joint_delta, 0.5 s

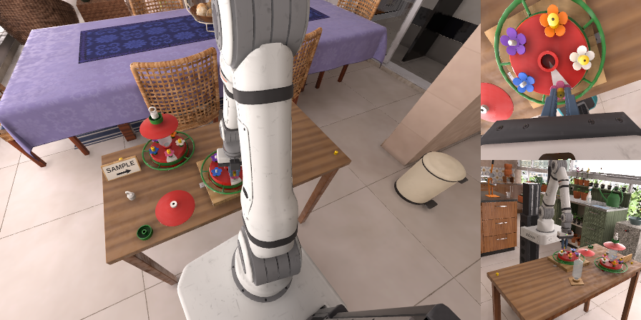R joints 17 18 140 1 21 7, 378 -96 99, 0 1 -100, -42 -91 -1, 14. Torso joints 476. Base. Head -31 52. Camera -12 111 740, 53 -32 -79, -51 -86 0

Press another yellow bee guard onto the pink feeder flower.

R500507500501492499486 T499 B500500500 E501500
